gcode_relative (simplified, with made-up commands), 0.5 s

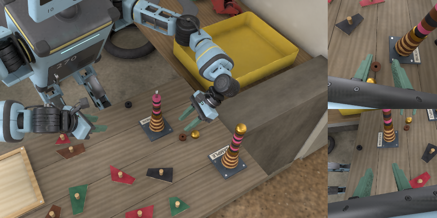R 487 -148 187, 0 70 -71, 100 0 0, 41. L 629 122 88, -26 -65 -71, -93 36 1, 41. Base. Camera 1081 -412 1033, -46 43 -78, 67 74 1

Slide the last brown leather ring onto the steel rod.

T2 G91 G1 X4.7 Y0.3 Z-20.9
